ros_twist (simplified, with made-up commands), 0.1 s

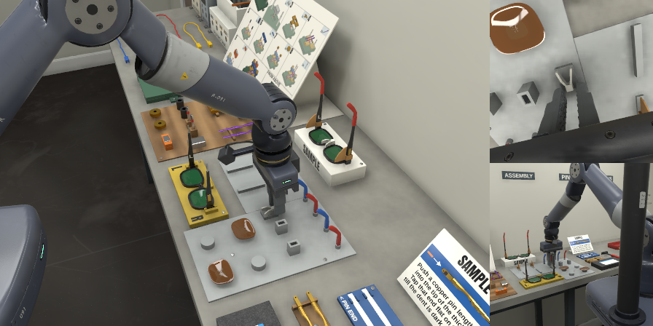R 596 183 24, 6 2 -100, -24 97 0, 16. Base. Camera 482 -470 657, 6 78 -62, 99 -11 -3

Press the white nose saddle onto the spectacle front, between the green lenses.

twist: {linear: {x: 0.000, y: 0.000, z: 0.000}, angular: {x: 0.00, y: 0.00, z: 0.00}}
gripper: {position: 0.000}
cmd_vel: {linear: {x: 0.000, y: 0.000}, angular: {z: 0.00}}
